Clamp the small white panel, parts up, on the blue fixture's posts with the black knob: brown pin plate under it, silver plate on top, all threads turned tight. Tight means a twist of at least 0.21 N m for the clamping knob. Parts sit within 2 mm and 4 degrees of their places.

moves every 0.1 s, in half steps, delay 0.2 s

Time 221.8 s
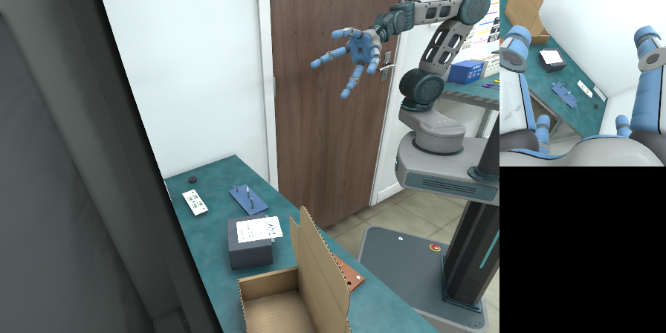C532 R560550458429530436433502575160t500407658i593500658m500593658r407500658e673526517

B558504579
B558505579
B557505578
B555504574
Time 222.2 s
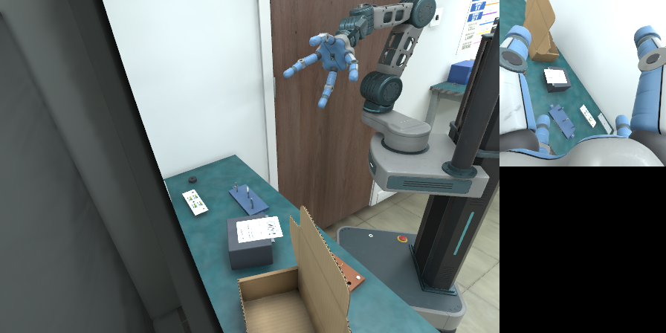C532 R541550441447531421417502556160t500407658i593500658m500593658r407500658e636526526

B552504569
B550504568
B547503563
B543503557
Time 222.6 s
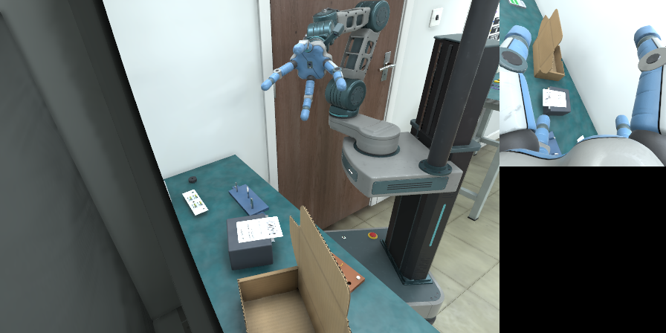C532 R526550417470530410405502532160t500407658i593500658m500593658r407500658e591526524

B538503552
B533502545
B528502536
B523501529
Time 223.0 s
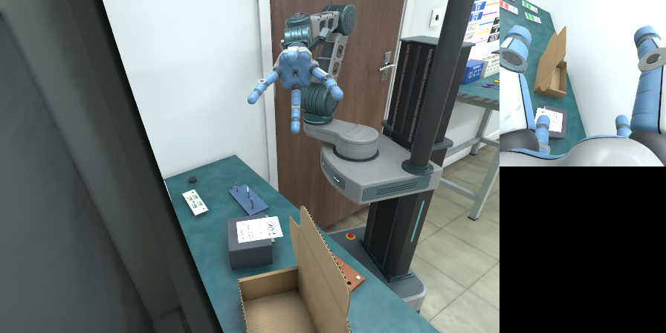C532 R521550401485531406401502516160t500407658i593500658m500593658r407500658e571526519

B517501522
R501500502 B511501514
R499498503 B505501507
hold
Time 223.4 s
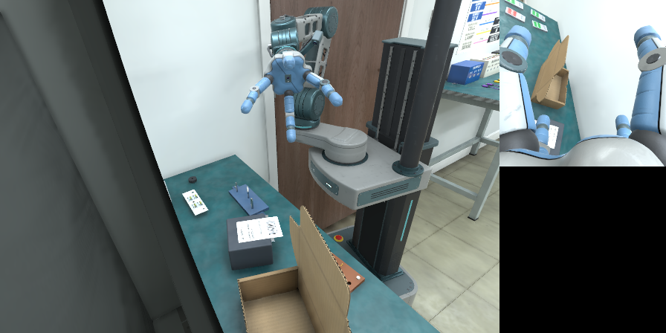C532 R518550391494531405400502507160t500407658i593500658m500593658r407500658e557526513

hold
hold
hold
Rt500504500i498500499m500501498r502500499 B500500500
